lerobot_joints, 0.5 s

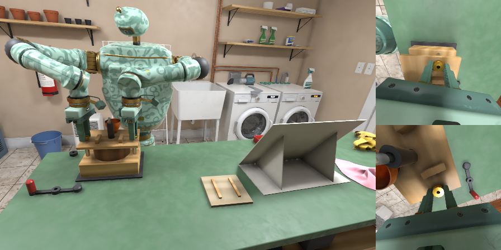R joints 113 35 -112 99 -107 90 -46, 496 -171 153, -1 0 -100, 98 -17 0, 27. L joints 105 10 -101 84 127 -97 3, 494 4 154, 0 0 -100, 99 -17 0, 27. Torso joints 313. Base. Camera 1196 81 493, -90 18 -39, 17 98 6
{"right_j1.pos": 112.7, "right_j2.pos": 35.2, "right_j3.pos": -111.8, "right_j4.pos": 99.5, "right_j5.pos": -106.5, "right_j6.pos": 90.1, "right_j7.pos": -46.1, "right_grip.pos": 24, "left_j1.pos": 104.6, "left_j2.pos": 10.2, "left_j3.pos": -100.7, "left_j4.pos": 84.0, "left_j5.pos": 127.1, "left_j6.pos": -97.2, "left_j7.pos": 2.6, "left_grip.pos": 24, "t1.pos": 312.9, "forward.pos": 0.0, "left.pos": 0.0, "turn_left.pos": 0.0}

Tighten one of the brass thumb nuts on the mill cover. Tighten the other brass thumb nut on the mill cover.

{"right_j1.pos": 108.9, "right_j2.pos": 36.3, "right_j3.pos": -106.5, "right_j4.pos": 99.9, "right_j5.pos": -111.7, "right_j6.pos": 94.6, "right_j7.pos": 17.0, "right_grip.pos": 0, "left_j1.pos": 96.7, "left_j2.pos": 11.1, "left_j3.pos": -90.1, "left_j4.pos": 84.3, "left_j5.pos": 123.3, "left_j6.pos": -108.8, "left_j7.pos": -55.8, "left_grip.pos": 0, "t1.pos": 312.1, "forward.pos": 0.1, "left.pos": 0.1, "turn_left.pos": 0.0}
